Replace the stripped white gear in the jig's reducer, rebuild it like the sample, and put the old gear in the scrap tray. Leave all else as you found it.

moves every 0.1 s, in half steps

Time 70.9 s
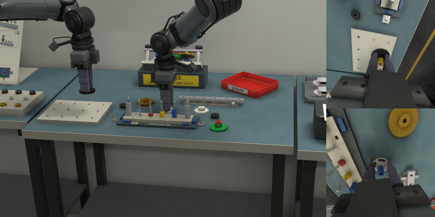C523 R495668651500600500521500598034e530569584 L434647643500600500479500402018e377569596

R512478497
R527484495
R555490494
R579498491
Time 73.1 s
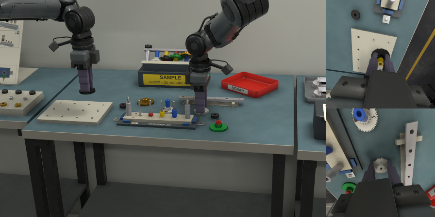C523 R522670647500600500521500598034e545570577 L434647643500600500479500402018e377569596

hold
hold
hold
hold
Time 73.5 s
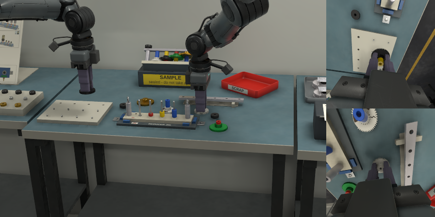C523 R522670647500600500521500598017e545570577 L434647643500600500479500402018e377569596

hold
hold
R500488500
R497472499
R485454495
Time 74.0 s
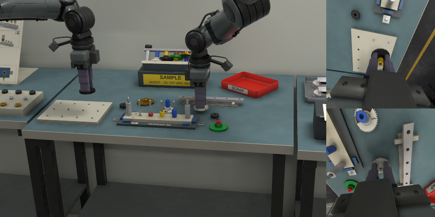C523 R521665647500600500521500598017e546571576 L434647643500600500479500402018e377569596

R468440489
R448434485
R432436481
R426450479
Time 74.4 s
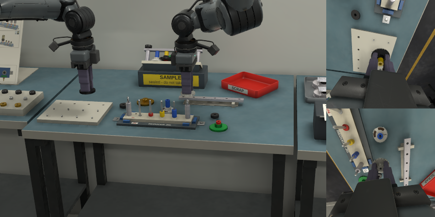C523 R509652644500600500521500598017e541574570 L434647643500600500479500402018e377569596

R424468479
R424486479
R423498477
R424504479
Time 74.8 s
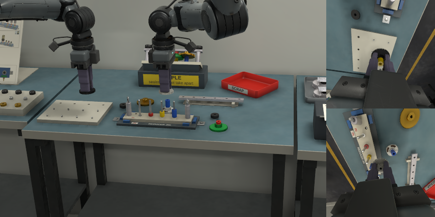C523 R493649639500600500521500598017e532576568 L434647643500600500479500402018e377569596

R425504478
R426506479
R431506479501500502500
R448504485
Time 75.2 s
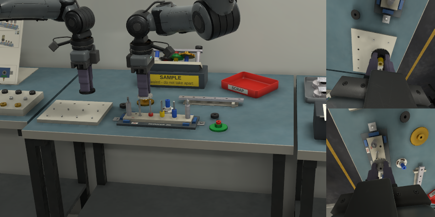C523 R477650634500600500521500598017e527576568 L434647643500600500479500402018e377569596

R469502491
R485500498
hold
R500500500
hold
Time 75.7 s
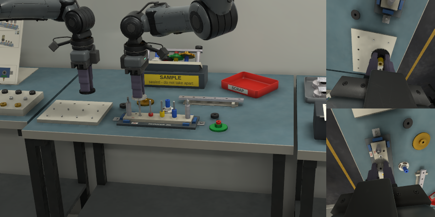C523 R474650633500600500521500598017e526576568 L434647643500600500479500402018e377569596

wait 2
R500502500
R500504500
R498506501
R498510501
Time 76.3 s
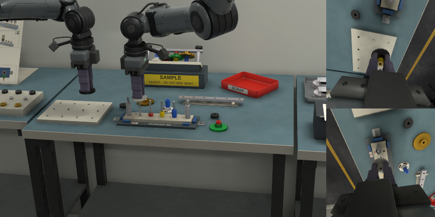C523 R474651633500600500521500598017e526576569 L434647643500600500479500402018e377569596

R500512500
R500510500
R500510500
R502512499
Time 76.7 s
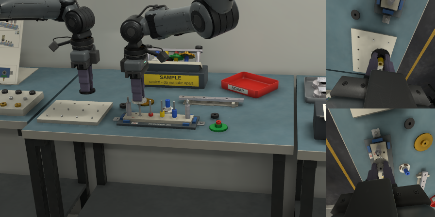C523 R474654634500600500521500598017e526575570 L434647643500600500479500402018e377569596

R502512499
R500510500
R500510500
R500512500
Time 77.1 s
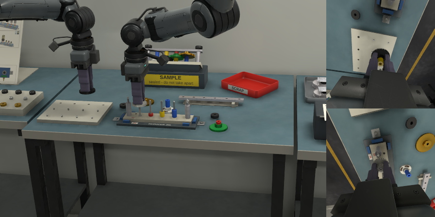C523 R474656633500600500521500598017e527575571 L434647643500600500479500402018e377569596

R500512500
R500510500
R500510500
R500512500
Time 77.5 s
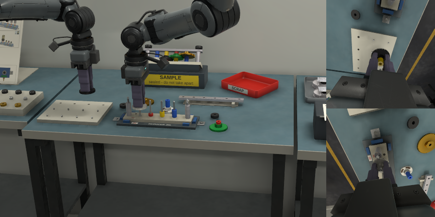C523 R474659633500600500521500598017e527574572 L434647643500600500479500402018e377569596

R500512500
R500510500
R500510500
R500512500
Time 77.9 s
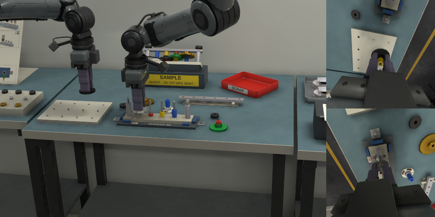C523 R474661633500600500521500598017e527574573 L434647643500600500479500402018e377569596

R500512500
R500510500
R500510500
R500512500500500500517
